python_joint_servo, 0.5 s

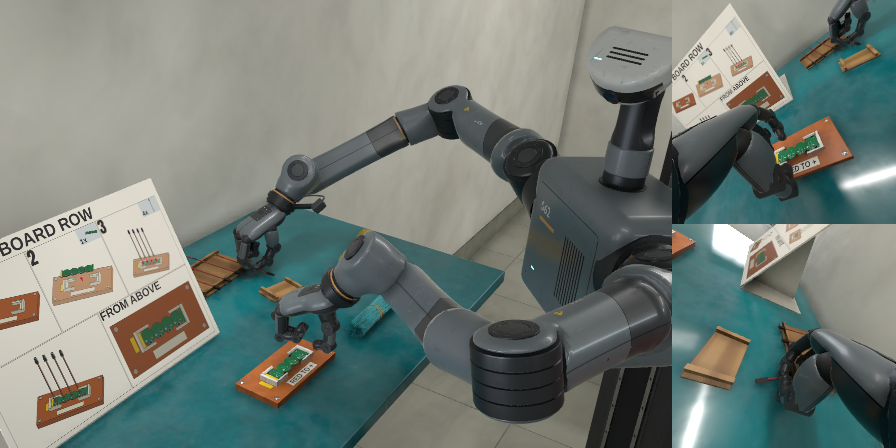R joints 54 93 -82 86 -40 28 131, 582 -397 9, 3 9 -100, 92 39 6, 0, tips 17 39 108, 24 49 109, 6 44 66, -13 42 59. L joints 80 53 -86 124 44 -60 74, 519 -37 65, 3 -2 -100, -88 48 -4, 21, tips 17 -20 107, 26 -72 109, 6 -44 74, -13 -40 66. Torso joints 542. Camera 636 983 764, -14 -90 -42, -99 13 5
right.servo_j([0.944, 1.628, -1.431, 1.497, -0.693, 0.496, 2.286])
right.gripper.move(0.000)
right.move_thumb(0.017, 0.039, 0.108)
right.move_index(0.024, 0.049, 0.109)
right.move_middle(0.006, 0.044, 0.066)
right.move_ring(-0.013, 0.042, 0.059)
left.servo_j([1.394, 0.919, -1.496, 2.163, 0.770, -1.044, 1.296])
left.gripper.move(0.021)
left.move_thumb(0.017, -0.020, 0.107)
left.move_index(0.026, -0.072, 0.109)
left.move_middle(0.006, -0.044, 0.074)
left.move_ring(-0.013, -0.040, 0.066)
torso.move(0.542)

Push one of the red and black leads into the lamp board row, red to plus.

right.servo_j([0.941, 1.642, -1.436, 1.527, -0.711, 0.462, 2.297])
right.gripper.move(0.006)
right.move_thumb(0.017, 0.031, 0.108)
right.move_index(0.025, 0.062, 0.109)
right.move_middle(0.006, 0.044, 0.075)
right.move_ring(-0.013, 0.040, 0.066)
left.servo_j([1.394, 0.919, -1.496, 2.163, 0.769, -1.045, 1.297])
left.move_thumb(0.018, -0.020, 0.108)
left.move_ring(-0.013, -0.040, 0.067)
